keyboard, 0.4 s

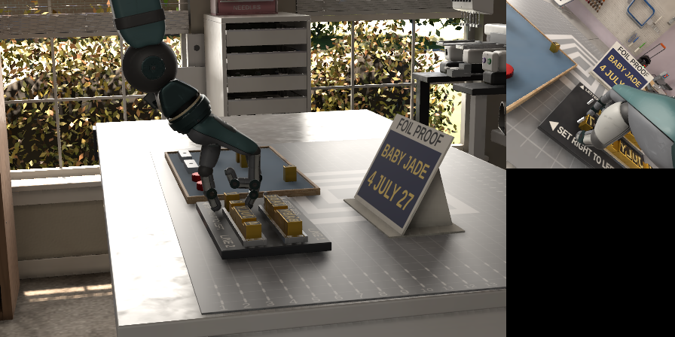R -36 316 1204, -1 100 4, 98 0 19, 19, tips 15 23 125, 15 71 125, 7 43 72. Base. Camera 348, 0 22 98, 100 2 0

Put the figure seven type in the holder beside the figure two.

> r6 s1 x9 thumb 0 6 -1 index 0 -6 -1 middle -1 0 -2
